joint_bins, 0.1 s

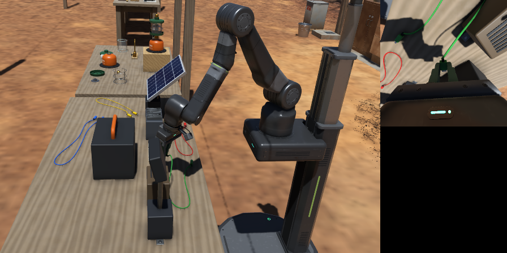R joints -26 50 97 -29 30 93, 558 123 104, 19 -17 -97, 67 74 0, 17. Torso joints 540. Base. Camera 641 1390 864, -13 -88 -45, -99 11 6

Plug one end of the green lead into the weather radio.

128 126 118 145 132 80 20 128 128 128 128
